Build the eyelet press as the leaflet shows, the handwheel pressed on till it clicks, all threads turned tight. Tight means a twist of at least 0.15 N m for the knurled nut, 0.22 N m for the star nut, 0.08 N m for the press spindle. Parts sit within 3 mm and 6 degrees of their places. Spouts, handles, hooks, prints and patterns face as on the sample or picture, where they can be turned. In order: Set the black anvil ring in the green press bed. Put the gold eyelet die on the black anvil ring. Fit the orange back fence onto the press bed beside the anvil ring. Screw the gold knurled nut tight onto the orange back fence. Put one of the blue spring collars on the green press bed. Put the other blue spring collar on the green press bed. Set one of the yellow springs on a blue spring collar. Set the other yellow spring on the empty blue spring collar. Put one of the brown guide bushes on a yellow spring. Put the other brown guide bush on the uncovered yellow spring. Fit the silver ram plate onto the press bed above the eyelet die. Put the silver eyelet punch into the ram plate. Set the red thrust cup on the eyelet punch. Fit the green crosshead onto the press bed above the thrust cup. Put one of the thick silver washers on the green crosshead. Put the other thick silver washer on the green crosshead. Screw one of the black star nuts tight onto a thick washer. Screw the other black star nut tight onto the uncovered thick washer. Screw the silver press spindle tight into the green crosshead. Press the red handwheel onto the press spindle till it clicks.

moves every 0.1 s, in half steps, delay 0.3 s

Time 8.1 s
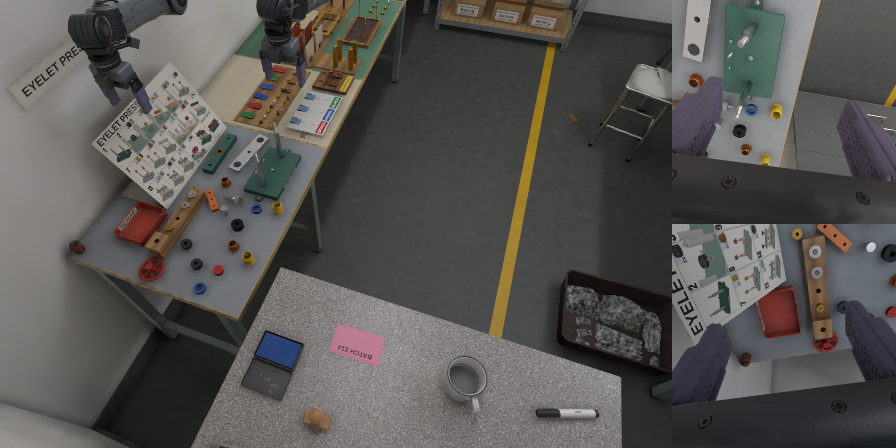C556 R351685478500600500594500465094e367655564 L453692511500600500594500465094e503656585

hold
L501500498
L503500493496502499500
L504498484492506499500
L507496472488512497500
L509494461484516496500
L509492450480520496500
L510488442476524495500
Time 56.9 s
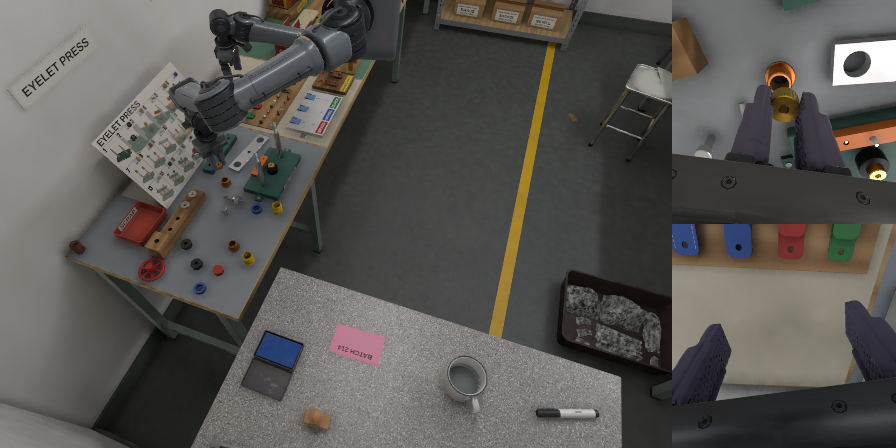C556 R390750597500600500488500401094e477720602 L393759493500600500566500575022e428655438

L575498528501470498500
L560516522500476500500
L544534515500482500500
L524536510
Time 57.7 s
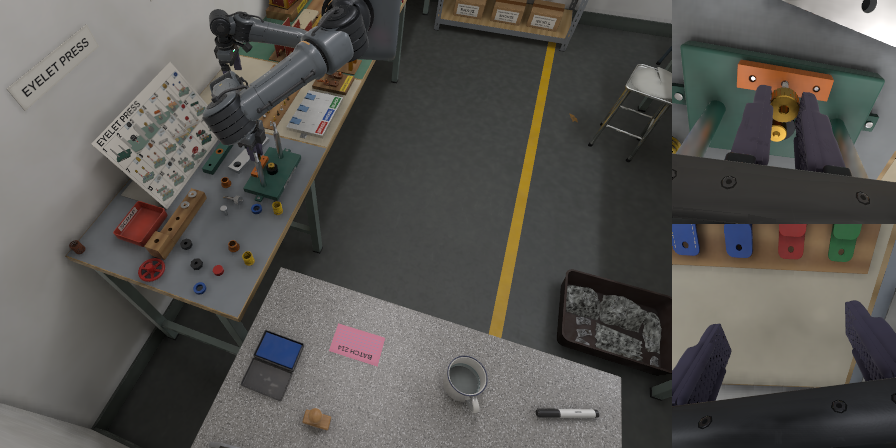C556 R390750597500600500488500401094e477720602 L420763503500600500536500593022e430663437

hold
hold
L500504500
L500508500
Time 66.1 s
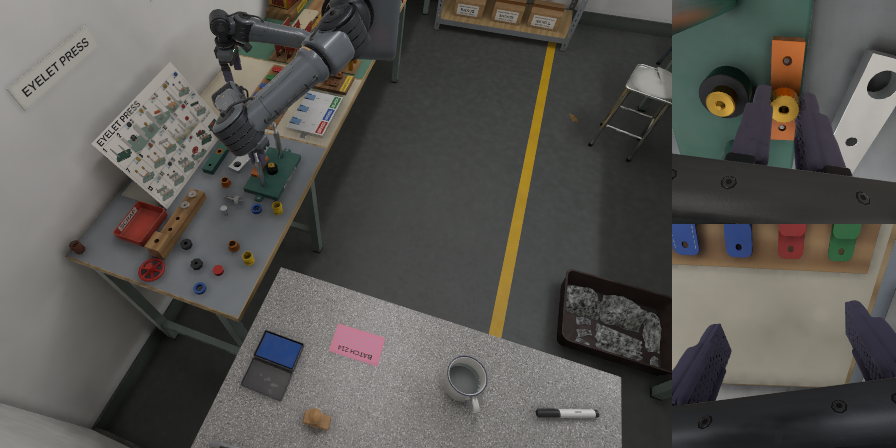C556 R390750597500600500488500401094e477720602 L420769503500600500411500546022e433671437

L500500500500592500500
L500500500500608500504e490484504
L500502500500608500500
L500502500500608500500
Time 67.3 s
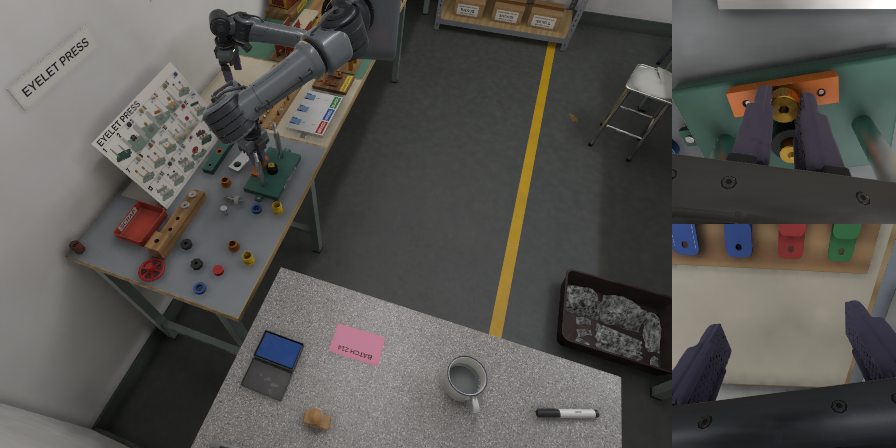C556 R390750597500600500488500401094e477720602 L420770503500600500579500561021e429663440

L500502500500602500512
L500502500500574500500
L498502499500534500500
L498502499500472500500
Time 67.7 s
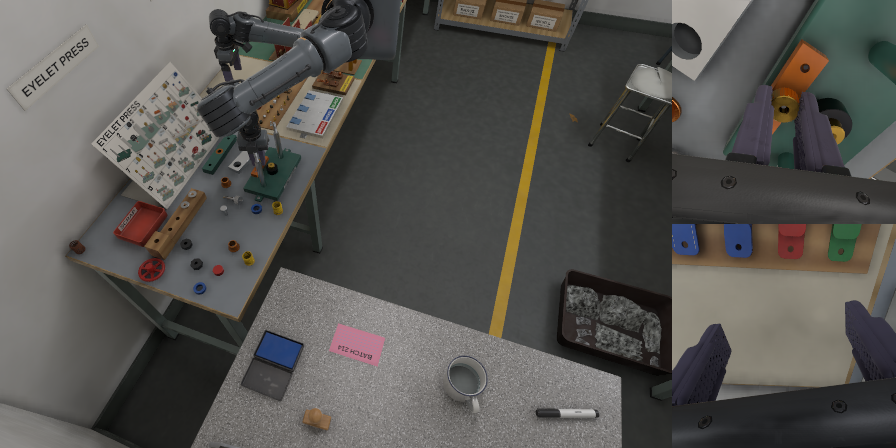C556 R390750597500600500488500401094e477720602 L420770503500600500599500484021e426659442

L500500500500418500500e507512494
L503498499500396500500
L500498500500390500500
L500500500500390500500
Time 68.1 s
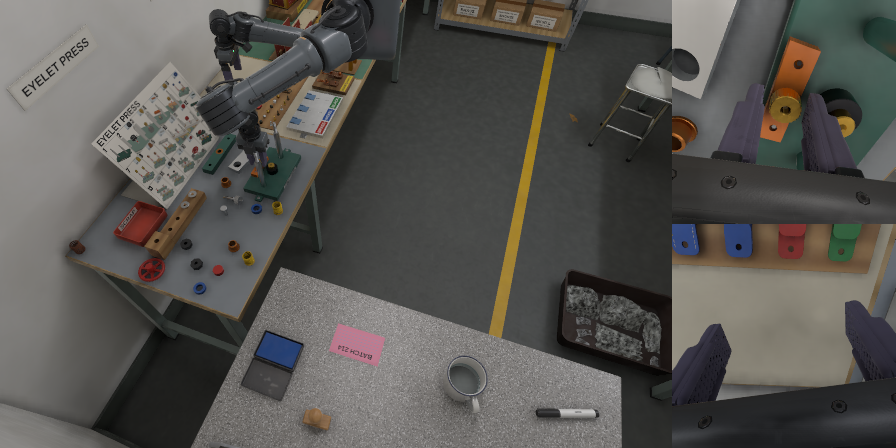C556 R390750597500600500488500401094e477720602 L420770503500600500600500498033e427660441

L500502500500392500500e508514497
L500500500500392500500
L500500500500390500500
L500500500500390500500
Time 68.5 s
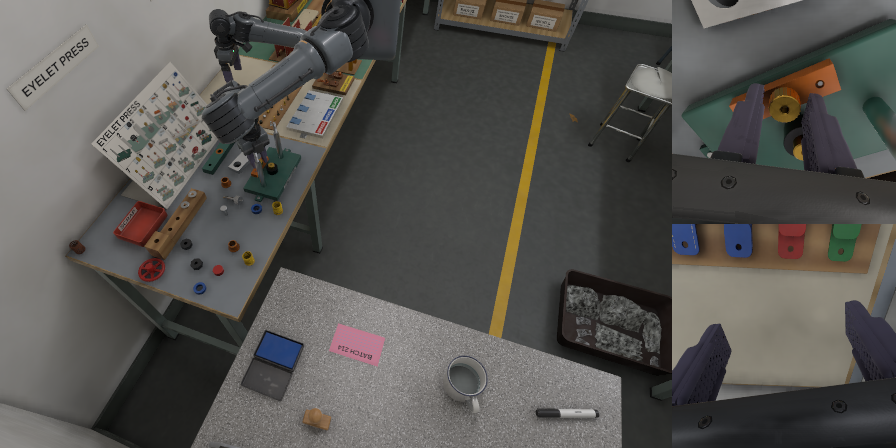C556 R390750597500600500488500401094e477720602 L420770503500600500569500573033e429664439

L500500500498392499500e505512498
L499500502498392499500
L499500502500392500500
L500500500500390500500
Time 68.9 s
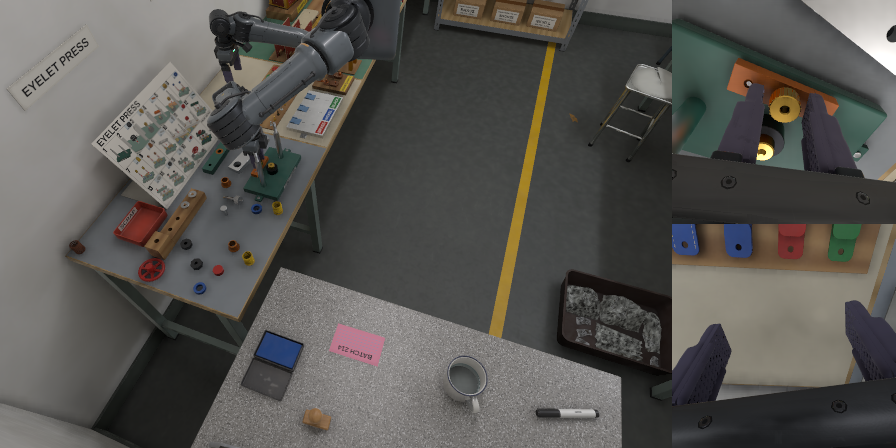C556 R390750597500600500488500401094e477720602 L420770503500600500492500600033e431667438

L501500498500396500484
L500500500499426502500e503504499
L500500500500466500500
L497500501500528500500
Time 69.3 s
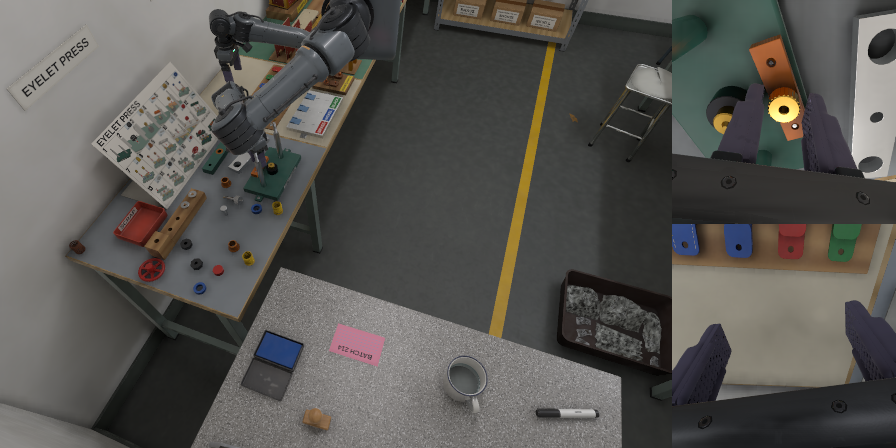C556 R390750597500600500488500401094e477720602 L420770503500600500422500562033e434671437

L500500500500582500500
L500502500500606500500
L500502500500610500500
L500502500500610500500e489484506
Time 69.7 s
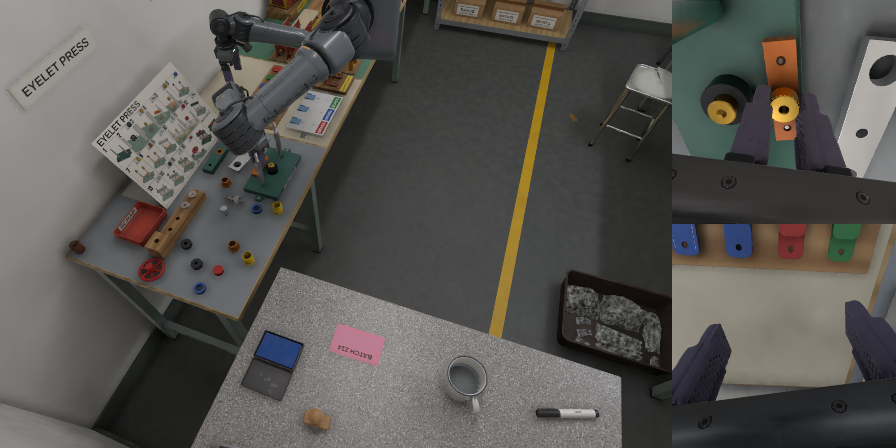C556 R390750597500600500488500401094e477720602 L420770503500600500432500573023e433669437

L500502500500608500490
L500502500500608500500
L500502500500608500500
L500502500500610500500e488482508
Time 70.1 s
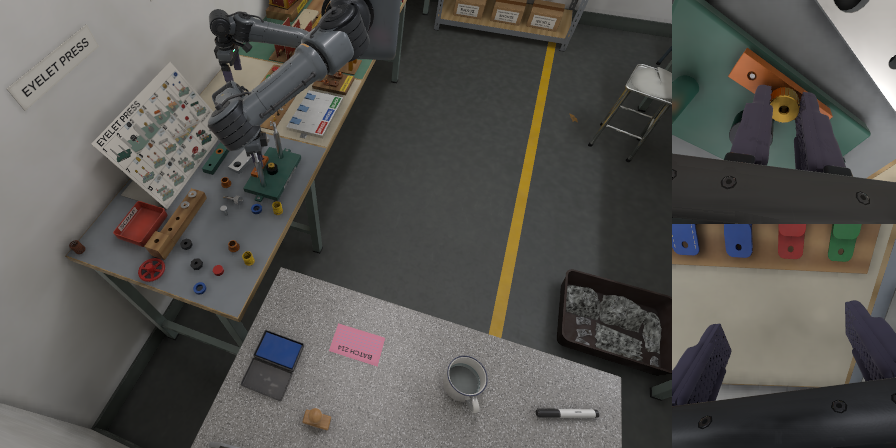C556 R390750597500600500488500401094e477720602 L420770503500600500509500600023e431666438

L500502500500610500500
L500502500500608500500
L500502500500608500500
L500502500500610500500e487480510
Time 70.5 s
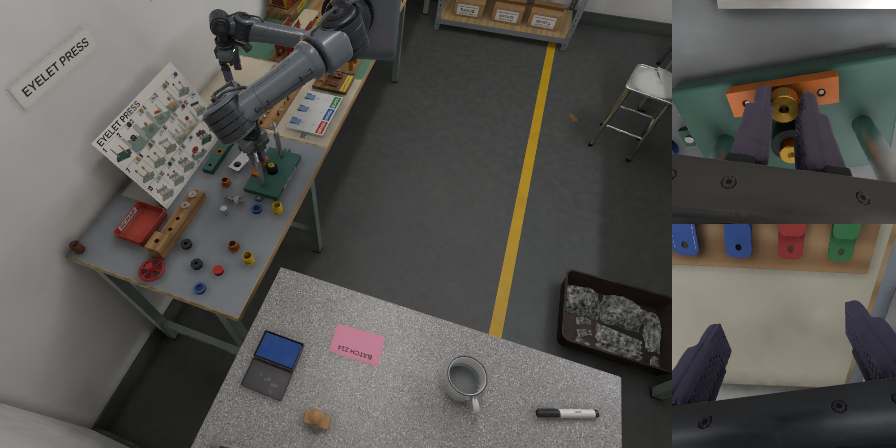C556 R390750597500600500488500401094e477720602 L420770503500600500580500560022e428663440

L500502500500604500511
L500502500500574500500
L500502500500534500500
L500502500500472500500
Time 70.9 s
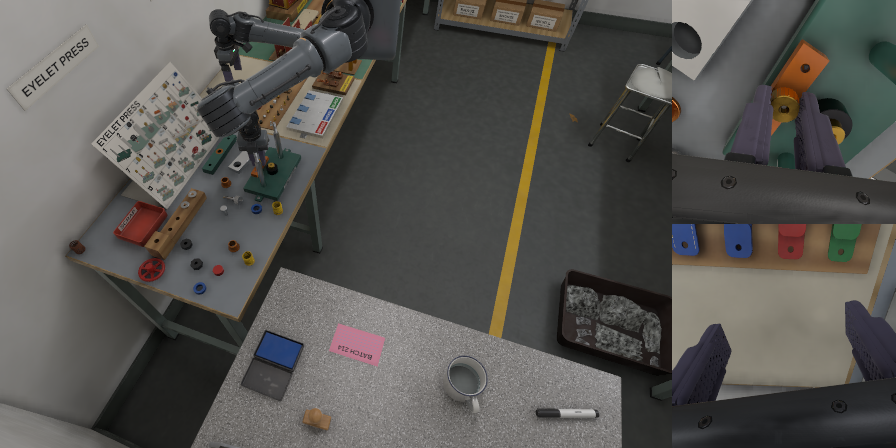C556 R390750597500600500488500401094e477720602 L420770503500600500599500483022e426659442

L500500500500418500500
L501500498500394500500
L500500500500390500500e507510492
L500500500500392500500
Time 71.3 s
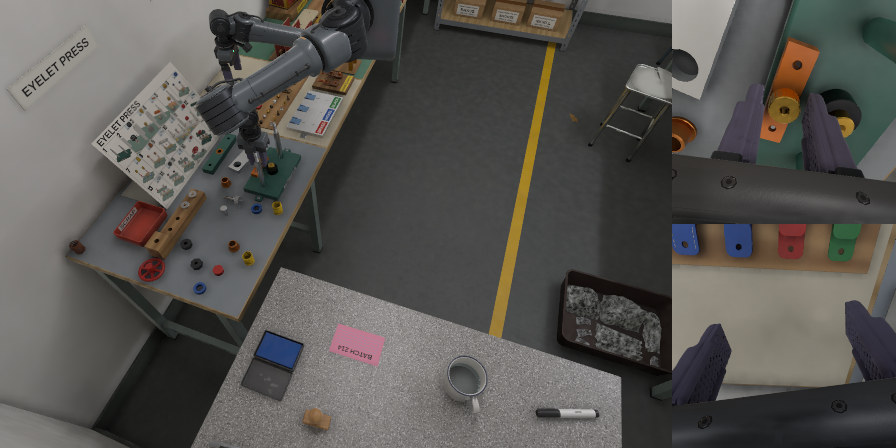C556 R390750597500600500488500401094e477720602 L420770503500600500600500498033e427660441

L499500502500392500500
L500500500500392500500
L500500500500392500500
L500500500500390500500
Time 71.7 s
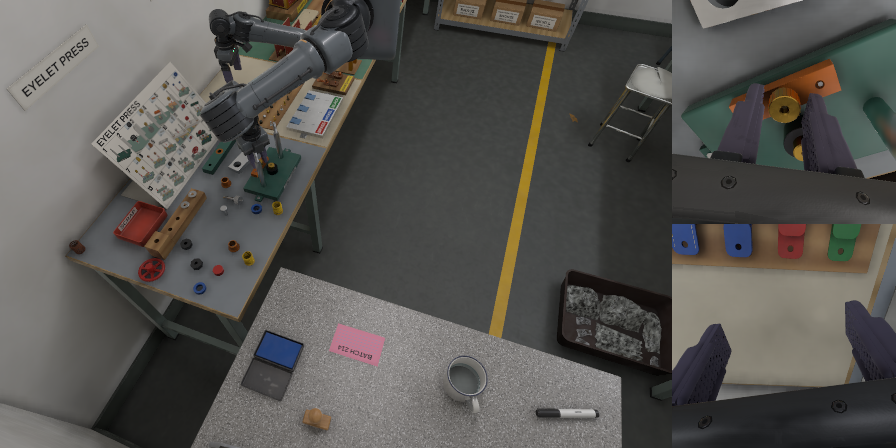C556 R390750597500600500488500401094e477720602 L420770503500600500568500573033e429663440

L500500500500390500500e508512497
L500500500500392500500
L498500499498392499500
L500500500498392499500
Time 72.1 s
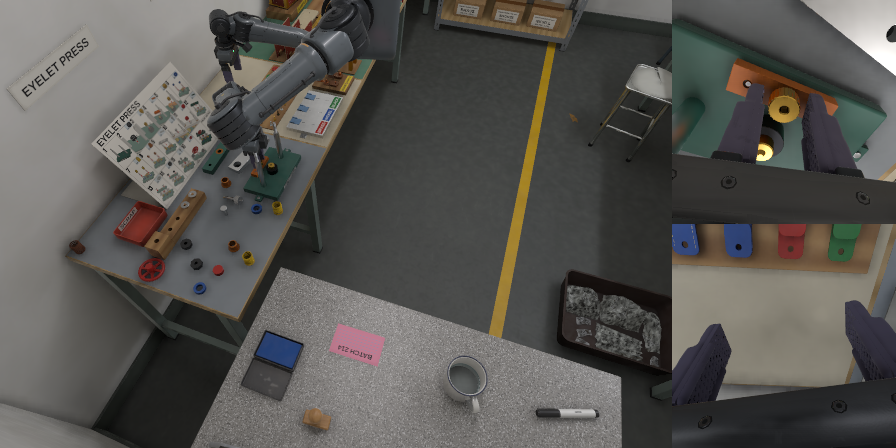C556 R390750597500600500488500401094e477720602 L420770503500600500491500600033e431667438

L499500502500398500484
L500500500500426500500
L501500498500458500500e500500500
L500500500500482500500
